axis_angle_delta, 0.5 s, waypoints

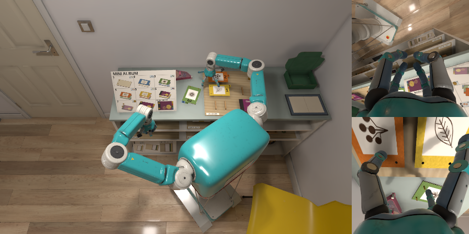R 532 -375 59, -1 -1 -100, -16 99 -1, 116, tips 0 -65 123, 96 0 108, 0 64 123, -96 0 108. L 376 233 162, -1 0 -100, 25 97 0, 22, tips 0 18 123, 18 0 123, 0 -18 123, -18 0 123. Base. Camera -201 444 1327, 42 -29 -86, -59 -81 -1

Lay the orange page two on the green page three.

right position: 0.2 -9.0 0.0; rotation: 0.01 0.00 1.00 37.8; thumb: 0.0 0.0 0.0; index: 0.0 0.0 0.0; middle: 0.0 0.0 0.0; ring: 0.0 0.0 0.0
left position: 0.0 0.0 0.0; thumb: 0.0 0.0 0.0; index: 0.0 0.0 0.0; middle: 0.0 0.0 0.0; ring: 0.0 0.0 0.0
base: 0.0 0.0 0.0
